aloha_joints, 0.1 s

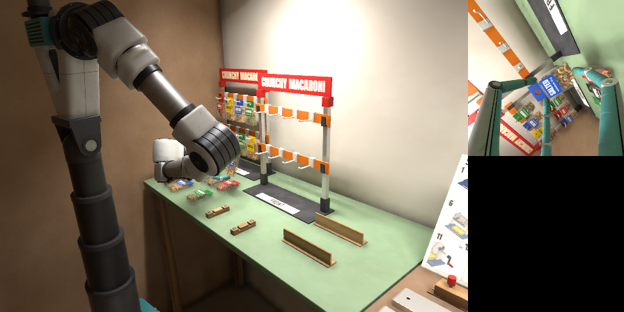R joints 20 45 -88 113 -50 -80 -9, 483 -149 151, 93 -9 -35, -6 91 -41, 75, tips 0 -29 200, 62 35 200, -26 17 200. Torso joints 529. Base. Camera -374 -1014 572, 67 67 -32, 69 -72 -6
[0.342, 0.792, -1.530, 1.978, -0.864, -1.392, -0.149, 0.43, 0.000, -0.029, 0.200, 0.062, 0.035, 0.200, -0.026, 0.017, 0.200, 0.529, 0.000, 0.000, 0.000]

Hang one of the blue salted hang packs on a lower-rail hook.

[0.354, 0.778, -1.508, 1.950, -0.849, -1.434, -0.184, 0.34, 0.000, -0.021, 0.198, 0.053, 0.029, 0.201, -0.019, 0.012, 0.198, 0.529, 0.000, 0.000, 0.000]
